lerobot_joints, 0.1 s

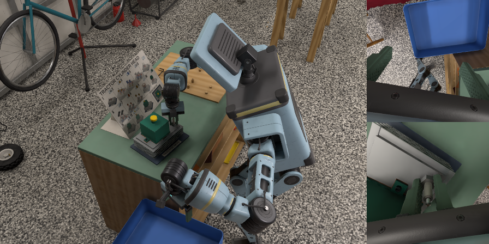R joints 106 28 -84 111 84 -95 165, 437 -82 102, 0 0 -100, -99 -13 0, 20. L joints 97 87 -47 107 97 -114 65, 374 512 257, 0 0 -100, 70 -72 0, 110. Torso joints 425. Base. Camera 277 1221 1399, 6 -71 -70, -100 -5 -4
{"right_j1.pos": 106.2, "right_j2.pos": 27.9, "right_j3.pos": -83.6, "right_j4.pos": 110.5, "right_j5.pos": 83.8, "right_j6.pos": -94.9, "right_j7.pos": 164.5, "right_grip.pos": 18, "left_j1.pos": 96.8, "left_j2.pos": 86.7, "left_j3.pos": -47.1, "left_j4.pos": 106.6, "left_j5.pos": 96.6, "left_j6.pos": -114.4, "left_j7.pos": 65.2, "left_grip.pos": 100, "t1.pos": 425.3, "forward.pos": 0.0, "left.pos": 0.0, "turn_left.pos": 0.0}

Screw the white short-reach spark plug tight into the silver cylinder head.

{"right_j1.pos": 106.2, "right_j2.pos": 28.1, "right_j3.pos": -83.7, "right_j4.pos": 110.6, "right_j5.pos": 83.7, "right_j6.pos": -94.8, "right_j7.pos": 165.4, "right_grip.pos": 9, "left_j1.pos": 96.9, "left_j2.pos": 86.7, "left_j3.pos": -47.1, "left_j4.pos": 106.6, "left_j5.pos": 96.6, "left_j6.pos": -114.5, "left_j7.pos": 65.2, "left_grip.pos": 100, "t1.pos": 425.2, "forward.pos": 0.0, "left.pos": 0.0, "turn_left.pos": 0.0}
